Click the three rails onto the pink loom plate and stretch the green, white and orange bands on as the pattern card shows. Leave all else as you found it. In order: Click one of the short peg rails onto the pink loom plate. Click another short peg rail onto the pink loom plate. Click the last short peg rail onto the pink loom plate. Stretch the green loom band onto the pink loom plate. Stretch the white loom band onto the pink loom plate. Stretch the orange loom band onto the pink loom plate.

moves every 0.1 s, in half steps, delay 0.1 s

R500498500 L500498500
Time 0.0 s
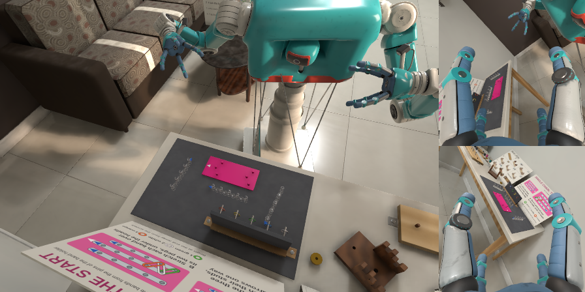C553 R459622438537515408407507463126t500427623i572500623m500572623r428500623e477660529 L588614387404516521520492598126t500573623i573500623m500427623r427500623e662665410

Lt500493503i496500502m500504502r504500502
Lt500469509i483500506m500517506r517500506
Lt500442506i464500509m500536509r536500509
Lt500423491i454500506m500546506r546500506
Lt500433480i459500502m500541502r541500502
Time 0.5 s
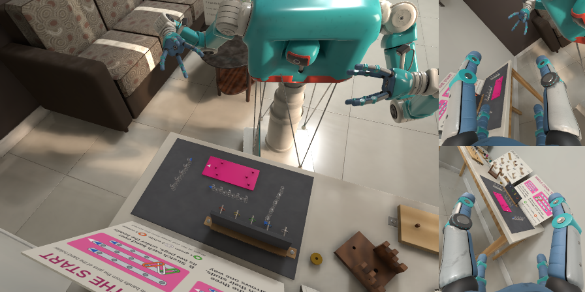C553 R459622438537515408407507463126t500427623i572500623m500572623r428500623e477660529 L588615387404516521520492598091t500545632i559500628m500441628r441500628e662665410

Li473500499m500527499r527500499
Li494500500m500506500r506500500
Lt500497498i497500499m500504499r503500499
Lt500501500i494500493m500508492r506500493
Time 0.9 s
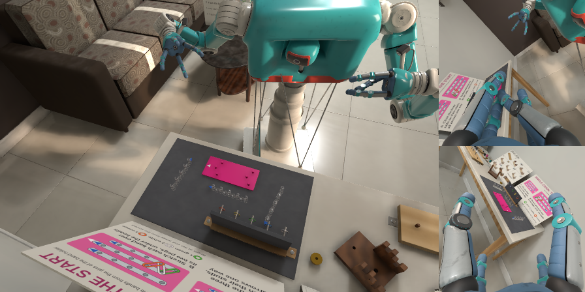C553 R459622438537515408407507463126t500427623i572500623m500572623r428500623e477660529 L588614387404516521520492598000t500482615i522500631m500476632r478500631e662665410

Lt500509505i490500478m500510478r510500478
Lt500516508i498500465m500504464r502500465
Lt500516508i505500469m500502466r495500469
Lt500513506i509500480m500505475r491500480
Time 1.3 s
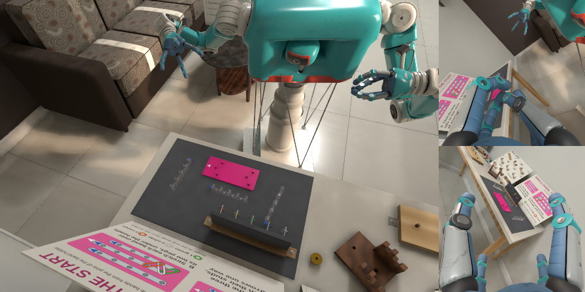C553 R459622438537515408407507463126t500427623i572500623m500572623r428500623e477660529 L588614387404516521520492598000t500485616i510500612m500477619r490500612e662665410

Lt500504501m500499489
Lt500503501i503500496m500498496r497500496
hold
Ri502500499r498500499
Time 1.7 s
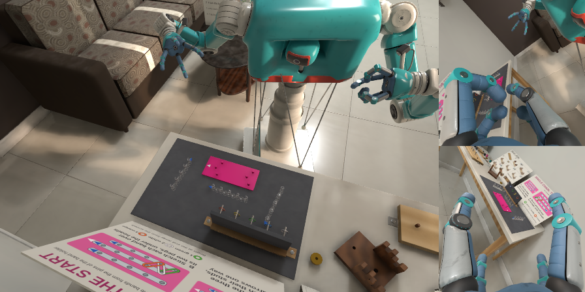C553 R459622438537515408407507463126t500427623i572500623m500572623r428500623e477660529 L588614387404516521520492598004t500499623i519500591m500481592r481500591e662665410

Ri509500496r491500496
Ri512500494r488500494
Ri520500488r480500488
hold
Ri512500491r488500491
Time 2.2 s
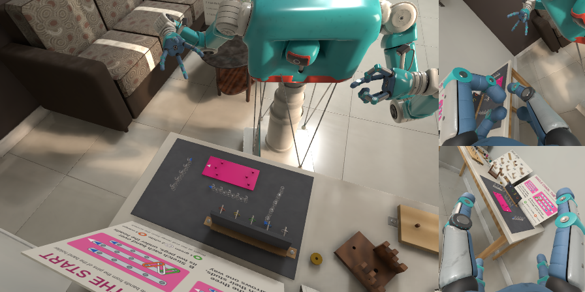C553 R459622438537515408407507463126t500427623i584500618m500572623r416500618e477660529 L588615387404516521520492598005t500500623i519500591m500481591r481500591e662665410

hold
hold
hold
Le526490499
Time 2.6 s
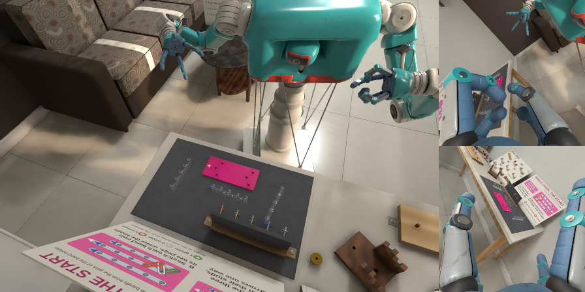C553 R459622438537515408407507463126t500427623i596500609m500572623r404500609e477660529 L588614387404516521520492598005t500500623i519500591m500481591r481500591e662665410

Le565472498
Le587454497
Le588444499
Le582438498
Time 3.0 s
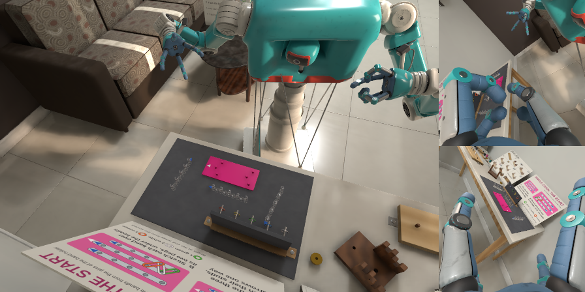C553 R459622438537515408407507463126t500427623i596500609m500572623r404500609e477660529 L588615387404516521520492598005t500500623i519500591m500481591r481500591e674659409

Le574434499
Le567430499
L500496500e557426500
L502496501497500501500e548426500
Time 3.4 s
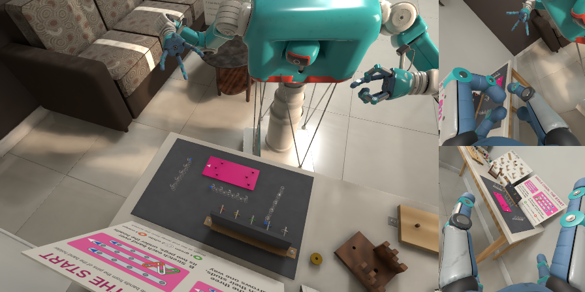C553 R459622438537515408407507463126t500427623i596500609m500572623r404500609e477660529 L588615387404516521520492598005t500500623i519500591m500481591r481500591e690645409

Le541426500
L500498500e535426499
Le528430500
Le521434500
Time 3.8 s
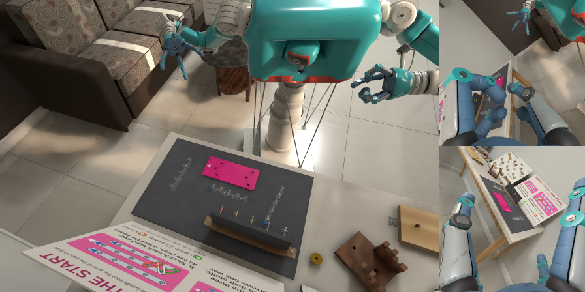C553 R459622438537515408407507463126t500427623i596500609m500572623r404500609e477660529 L588614387404516521520493598005t500500623i519500591m500481591r481500591e699629409

Le516438500
Le512440500
Le507454500
hold
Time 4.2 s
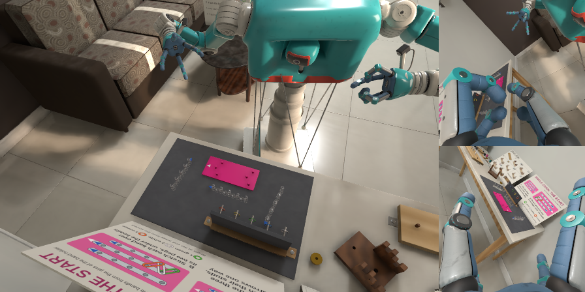C553 R459622438537515408407507463126t500427623i596500609m500572623r404500609e477660529 L588615387404516521520493598005t500500623i519500591m500481591r481500591e703615409

hold
hold
B503500497
B514500489
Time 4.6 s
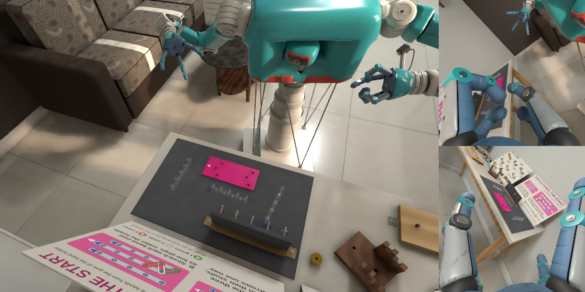C553 R459622438537515408407507463126t500427623i596500609m500572623r404500609e476660529 L588614387404516521520493598005t500500623i519500591m500481591r481500591e703612409

B530499475
R499500495 B543499463
B550499457
B551498454
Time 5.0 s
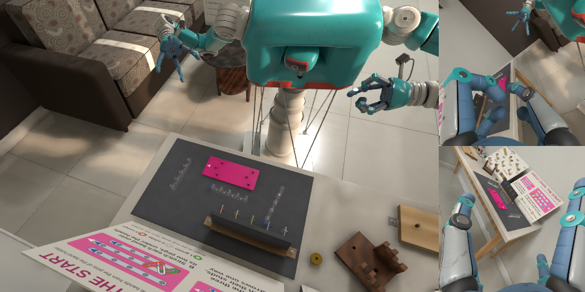C553 R455622433532515407405507468126t500427623i596500609m500572623r404500609e478660523 L581614375405516526525493596006t500500623i519500591m500481591r481500591e698612390

L498498499 B546498460
B536497472
B520497489
R500496504 L503496506
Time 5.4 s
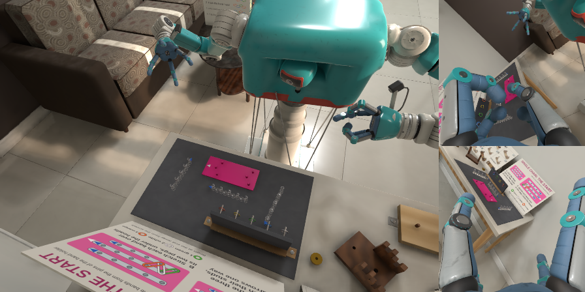C553 R449622429520515403402507481126t500427623i596500609m500572623r404500609e483660516 L566615355409516539538492592006t500500623i519500591m500481591r481500591e683612356

R501496505
hold
hold
hold
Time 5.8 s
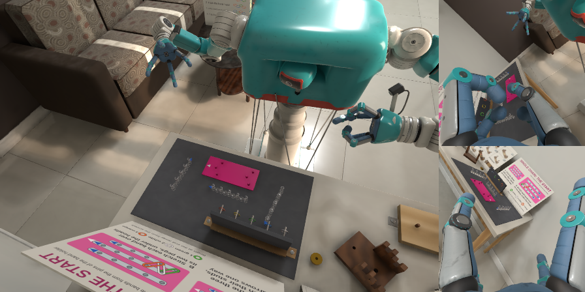C553 R448622427521515403402507480126t500427623i596500609m500572623r404500609e482660514 L566614354409516538537493593006t500500623i519500591m500481591r481500591e684612355

hold
hold
hold
R495498485t500505500m500495500 B500500500
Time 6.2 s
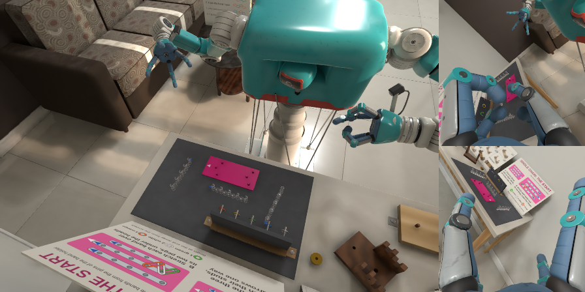C553 R448622427521515403402507480126t500427623i596500609m500572623r404500609e482660514 L566615354409516538537493593006t500500623i519500591m500481591r481500591e684612355

R491500467504500498500t500512500m500488500
R487502442506500497500t500512500
R486502423507502495500t500510499m500490499
R490504409511502493500t500507500m500490500
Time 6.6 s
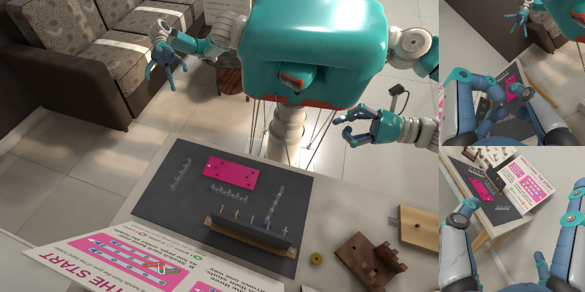C553 R447622420521517404402508480111t500438624i596500609m500562624r404500609e475659512 L566615354409516538537493593006t500500623i519500591m500481591r481500591e684612355

R496504401516502493500t500505500m500489500
R507504398517504491500t500505500m500488500e403454468
R516506399518506489500t500506500m500489500
R525506399520506489500t500507500m500489500
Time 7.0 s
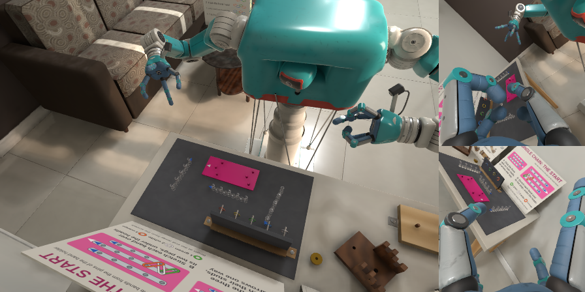C553 R446624399521526406403516483092t500445623i596500609m500550623r404500609e455653505 L566615354409516538537493593006t500500623i519500591m500481591r481500591e684612355

R531506401522506490500t500508500m500488500
R542506402525506489500t500508500m500488500
R548506408526508487500t500508500m500488500
R553506411527510485500t500509500m500488500
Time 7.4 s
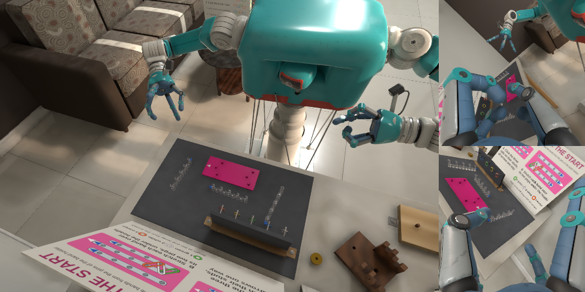C553 R453627377520540410404526490070t500454623i596500609m500537623r404500609e434639489 L566615354409516538537493593006t500500623i519500591m500481591r481500591e684612355

R556508419526508487500t500512500m500487500
R553506431525508489500t500512500m500487500e460424388
R547506442522510490500t500512500m500487500e478454393
R544506447521510491500t500513500m500494500e495504384
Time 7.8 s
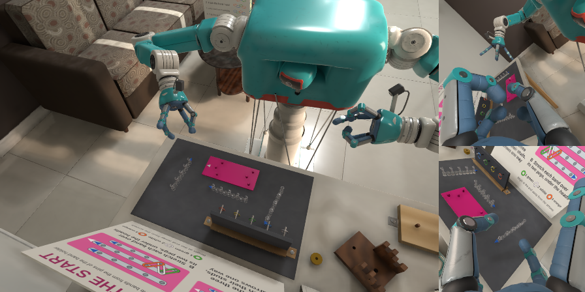C553 R464629360518555418406535503043t500467623i596500609m500523624r404500609e421622464 L566615354409516538537493593006t500500623i519500591m500481591r481500591e684612355

R555506444524510491500t500513500m500495499e513542360
R569508436529512489500t500506500m500496499e529536339
R580504433532514488500t500503498i499500501m500491496r501500501e542506337
R585506436536518489500t500501499i500500499m500499499r500500499e553486346
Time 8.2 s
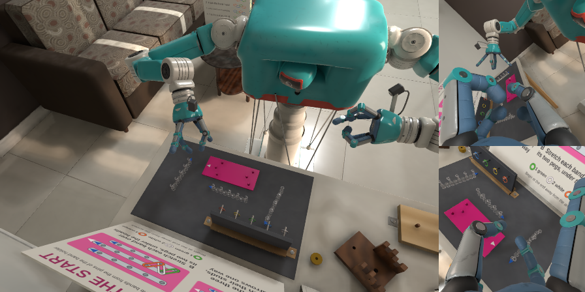C553 R475632347515568428410540519021t500481623i596500609m500516623r404500609e424625435 L566614354409516538537493593006t500500623i519500591m500481591r481500591e684612355

R588506439538522490500t500505498i499500500m500496498r501500500e571482352
R590504443537524491500t500508498i498500502m500493497r502500502
R594506448539526492500t500509497i496500503m500490495r504500503
R597504452541528493500t500500502i503500497m500504502r497500497
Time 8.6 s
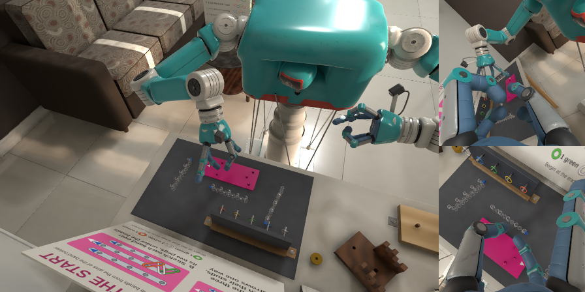C553 R493635334511584447419539544012t500485621i593500612m500510621r407500612e438622403 L566615354409516538537493593006t500500623i519500591m500481591r481500591e684612355

R600506458544530495500t500497501m500504502e606446404
R600508462545534498500t500496502i505500496m500509504r495500496e606422420
R592510467543534501500t500498501e608422435
R584512474539534504500e612438449
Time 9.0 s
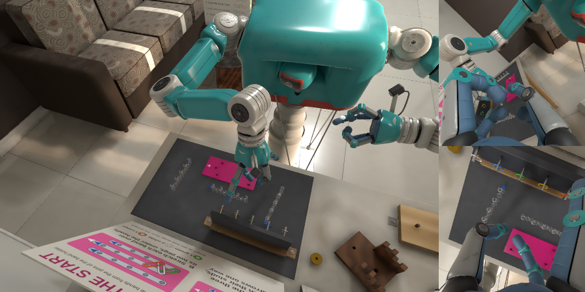C553 R513637324506597475434522572012t500486622i595500609m500511621r405500609e461611382 L566615353409516538537493593006t500500623i519500591m500481591r481500591e684612355

R563516483532528504500e595464467
R541516489521520503500e568480481
R521510496512512502500e540486491
R507502500e513492498
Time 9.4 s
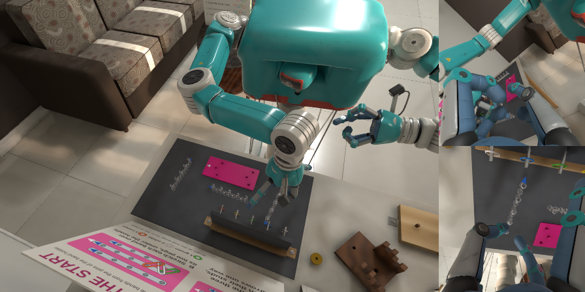C553 R527641320500600498451501587016t500485623i596500608m500514623r404500608e481601374 L566615353409516538537493593006t500500623i519500591m500481591r481500591e684612355

hold
hold
hold
hold
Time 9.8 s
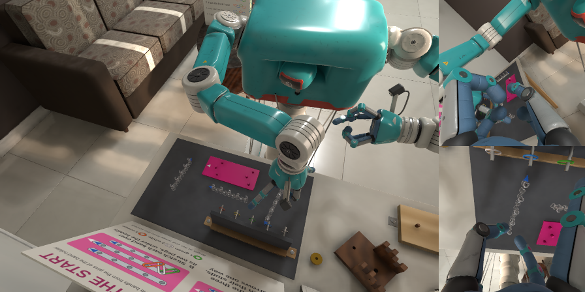C553 R528642320500600500453500588016t500485623i596500608m500515623r404500608e483600374 L566615354409516538537493593006t500500623i519500591m500481591r481500591e684612355

hold
hold
R501494503
hold
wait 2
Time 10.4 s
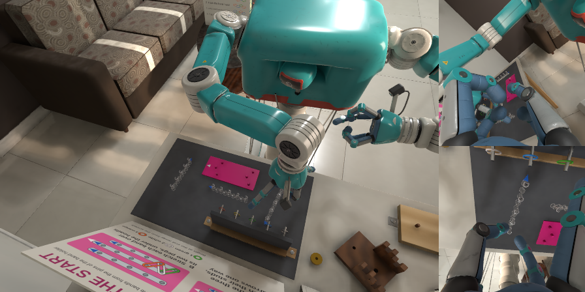C553 R528641320500600500452500588016t500485623i596500608m500515623r404500608e483600374 L566615354409516538537493593006t500500623i519500591m500481591r481500591e684612355

R491508495500502500500
R484520491498504499500
R486534492
R495540497
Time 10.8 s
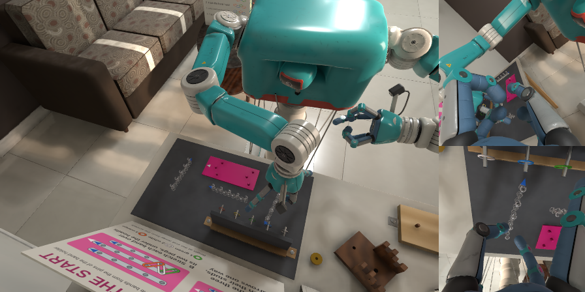C553 R526645319500600500454500589016t500485623i596500608m500515623r404500608e482601374 L566615354409516538537493593006t500500623i519500591m500481591r481500591e684612355

R498534496
R496526495
R495520493
R495516493
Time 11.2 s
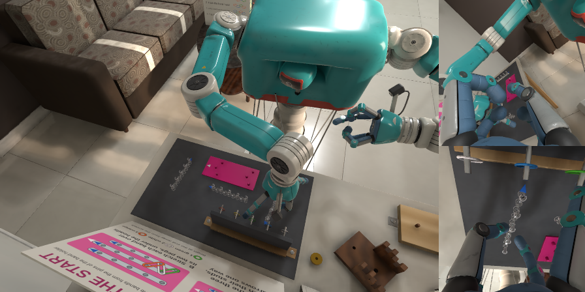C553 R525652317500600500454500589016t500485623i596500608m500515623r404500608e482605374 L566615354409516538537493593006t500500623i519500591m500481591r481500591e684612355

R498508496
hold
hold
hold
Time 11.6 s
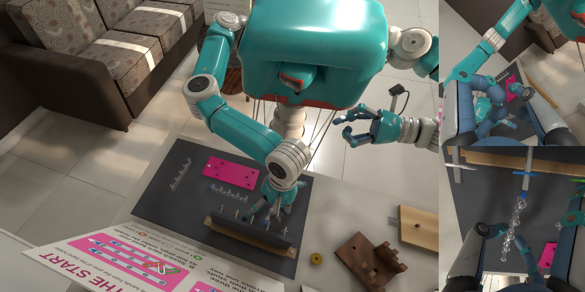C553 R524654316500600500454500589016t500485623i596500608m500515623r404500608e482607374 L566615354409516538537493593006t500500623i519500591m500481591r481500591e684612355

Rt500505500m500496500
R502496501
Rt500505500m500496500
Rt500505500m500496500
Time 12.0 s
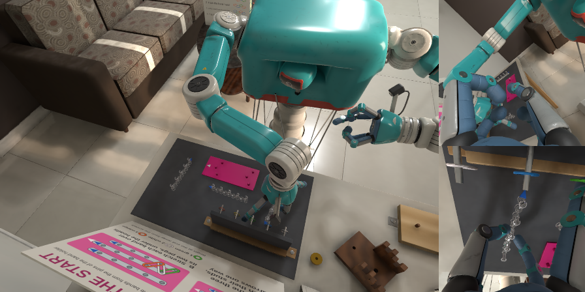C553 R525654316500600500454500589009t500489623i596500608m500512623r404500608e482607374 L566615354409516538537493593006t500500623i519500591m500481591r481500591e684612355

Rt500505500m500496500
Rt500505500m500495500
Rt500501499m500498499
Rt500504497i499500501m500493496r501500501
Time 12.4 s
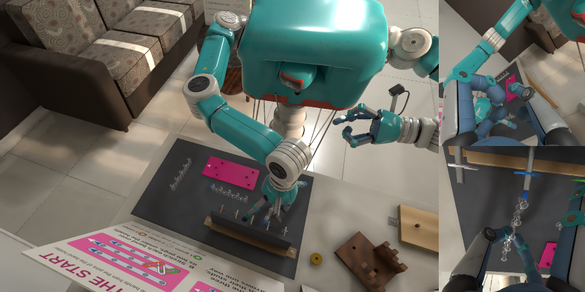C553 R525654316500600500454500589003t500493624i596500608m500510624r404500608e482607374 L566615354409516538537493593006t500500623i519500591m500481591r481500591e684612355

Rt500507495i496500503m500488492r504500503
R501498503t500509495i493500505m500487492r507500505
Rt500509495
Ri495500504r505500504
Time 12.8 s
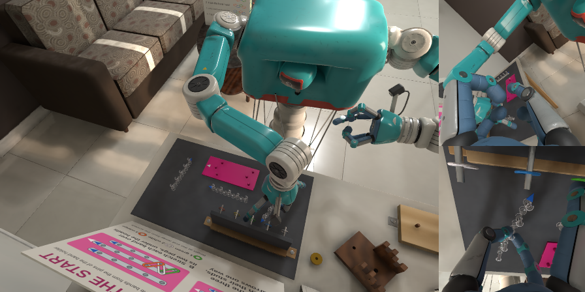C553 R525654316500600500454500589001t500493623i591500612m500508622r409500612e482607374 L566615354409516538537493593006t500500623i519500591m500481591r481500591e684612355

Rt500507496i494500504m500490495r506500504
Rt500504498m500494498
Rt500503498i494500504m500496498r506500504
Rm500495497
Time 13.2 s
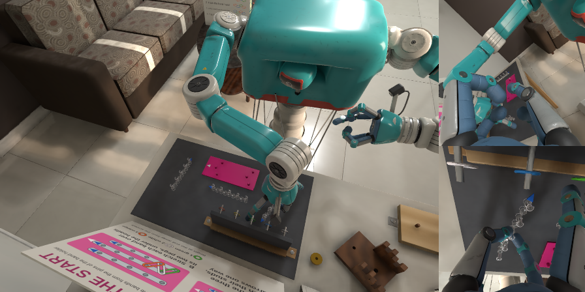C553 R525654316500600500454500589002t500493623i585500617m500509623r415500617e482607374 L566615354409516538537493593006t500500623i519500591m500481591r481500591e684612355

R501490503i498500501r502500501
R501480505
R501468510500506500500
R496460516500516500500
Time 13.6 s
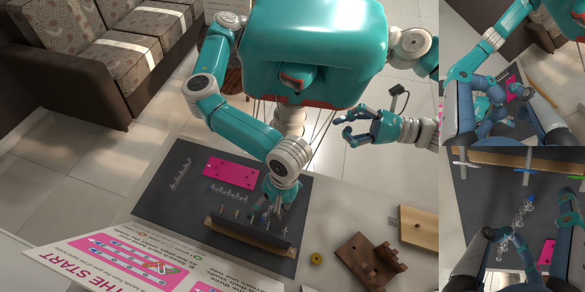C553 R525652317500600500454500589000t500494622i582500618m500507622r418500618e482606374 L566615354409516538537493593006t500500623i519500591m500481591r481500591e684612355

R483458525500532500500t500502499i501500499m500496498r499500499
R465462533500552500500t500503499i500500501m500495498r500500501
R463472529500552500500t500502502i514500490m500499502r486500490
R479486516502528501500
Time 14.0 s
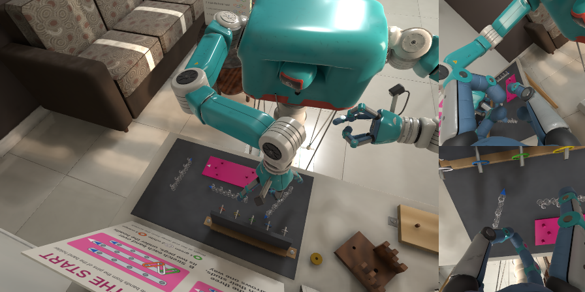C553 R520644322500600499481501598000t500495622i584500618m500505621r416500618e476603375 L566615354409516538537493593006t500500623i519500591m500481591r481500591e684612355

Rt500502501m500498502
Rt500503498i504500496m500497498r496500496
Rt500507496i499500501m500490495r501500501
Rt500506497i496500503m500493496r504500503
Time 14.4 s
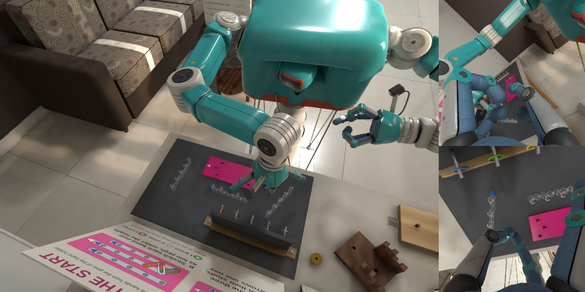C553 R519643323500600500488500599000t500496624i595500609m500506624r405500609e473602376 L566615354409516538537493593006t500500623i519500591m500481591r481500591e684612355

Rt500505498i497500503r503500503
R504492500500494500500t500502498i498500501m500496497r502500501
R512486500500484500500t500496499i502500499m500502499r499500499
R521484496500470500500t500490500i503500497m500508500r497500497
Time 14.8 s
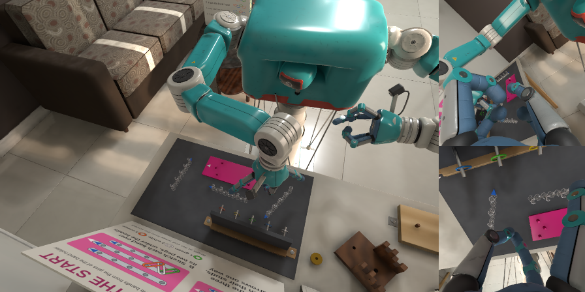C553 R519643323500600500485500599000t500496623i592500612m500506623r408500612e473602376 L566615354409516538537493593006t500500623i519500591m500481591r481500591e684612355

R526484494500456500500t500490500i504500497m500509500r497500498
R529490494500446500500
R534496492498438499500i502500498r498500499
R532512493498446499500i501500499
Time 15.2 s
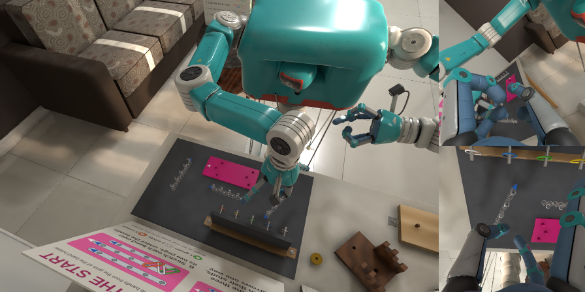C553 R525641321500600500452500588014t500486623i596500609m500514623r404500609e479600375 L566615354409516538537493593006t500500623i519500591m500481591r481500591e684612355

R525526493500460500500
R515532497500476500500i501500499
R507526500500490500500
R503516502
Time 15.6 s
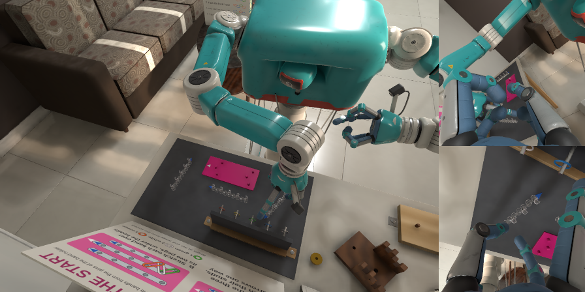C553 R530646320500600500431500572016t500485623i595500610m500515623r403500608e483602374 L566615353409516538537493593006t500500623i519500591m500481591r481500591e684612355

hold
Ri502500498
R499496502
hold
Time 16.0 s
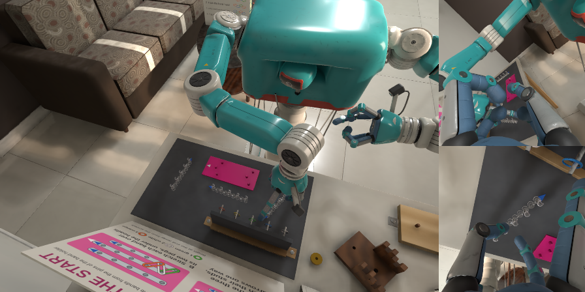C553 R530648320500600500431500572016t500485623i595500610m500515623r403500608e484603373 L566615354409516538537493593006t500500623i519500591m500481591r481500591e684612355

hold
R500508500498502499500
R499518497498504499500
R498520496
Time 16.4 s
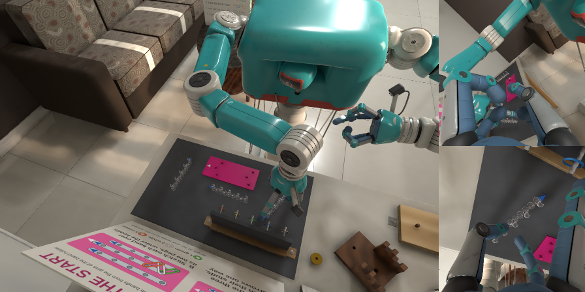C553 R530649320500600500431500573016t500485623i595500610m500515623r403500608e483603374 L566615354409516538537493593006t500500623i519500591m500481591r481500591e684612355

R496516495
R493514496
R493512496
hold
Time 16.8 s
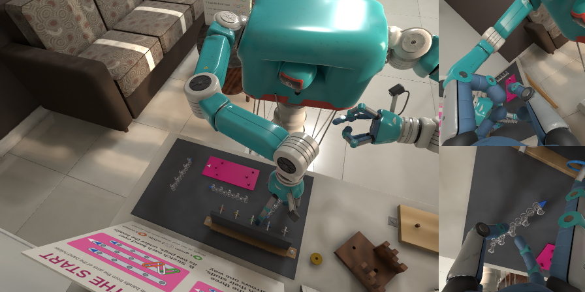C553 R528653318500600500432500573016t500485623i595500610m500515623r403500608e483606374 L566615354409516538537493593006t500500623i519500591m500481591r481500591e684612355

R500500500
hold
hold
Rt500504500i501500499m500496500
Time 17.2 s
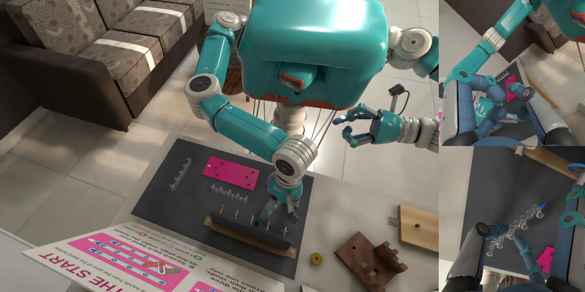C553 R528654318500600500432500573016t500485623i595500610m500515623r403500608e483606374 L566615354409516538537493593006t500500623i519500591m500481591r481500591e684612355

Rt500505500
Rt500505500m500495500
Rt500505500i502500498m500495500
Rt500505500m500495500
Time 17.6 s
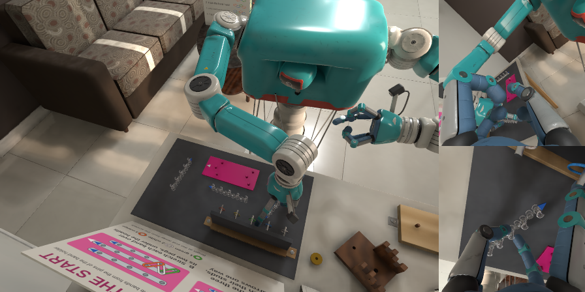C553 R528654318500600500432500573008t500490623i594500610m500511623r403500608e483606374 L566615354409516538537493593006t500500623i519500591m500481591r481500591e684612355

Rt500505500m500495500
Rt500501499m500497499
Rt500504497i501500499m500492495r501500501
Rt500508495i498500501m500487492r504500504
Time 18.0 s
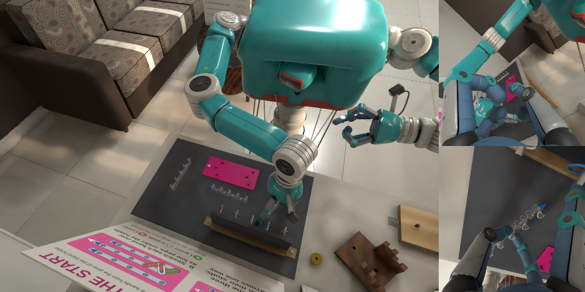C553 R528654318500600499432500573004t500492624i594500610m500509624r403500608e483606374 L566615354409516538537493593006t500500623i519500591m500481591r481500591e684612355

Rt500510494i495500504m500487492r507500505
Rt500509495i495500504m500490494r506500505
Rt500505497i497500503m500494497r505500504
Rt500504498m500495497r506500504
